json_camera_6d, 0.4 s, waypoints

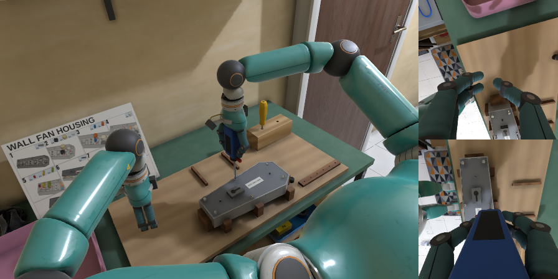R 76 30 802, 9 80 59, -53 -46 71, 36, tips 0 -23 145, 12 29 146, -12 30 146. L -154 199 687, 7 79 60, -25 -57 78, 16, tips 0 17 146, 12 -16 147, -12 -15 146. Base. Camera 736, -7 -79 -60
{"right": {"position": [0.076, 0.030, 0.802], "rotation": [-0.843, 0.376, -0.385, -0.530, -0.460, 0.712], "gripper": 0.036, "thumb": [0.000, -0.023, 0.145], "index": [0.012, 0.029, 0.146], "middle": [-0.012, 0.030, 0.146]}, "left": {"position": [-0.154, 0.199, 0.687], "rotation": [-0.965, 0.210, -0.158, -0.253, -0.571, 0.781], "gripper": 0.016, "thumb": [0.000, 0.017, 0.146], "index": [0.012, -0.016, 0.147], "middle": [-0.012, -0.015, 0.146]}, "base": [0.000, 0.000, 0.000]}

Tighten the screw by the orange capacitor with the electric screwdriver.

{"right": {"position": [0.076, 0.037, 0.809], "rotation": [-0.843, 0.375, -0.386, -0.530, -0.456, 0.715], "gripper": 0.021, "thumb": [0.000, 0.007, 0.131], "index": [0.012, 0.012, 0.141], "middle": [-0.012, 0.011, 0.141]}, "left": {"position": [-0.154, 0.199, 0.688], "rotation": [-0.965, 0.210, -0.158, -0.253, -0.570, 0.782], "gripper": 0.017, "thumb": [0.000, 0.017, 0.146], "index": [0.012, -0.016, 0.147], "middle": [-0.012, -0.016, 0.146]}, "base": [0.000, 0.000, 0.000]}
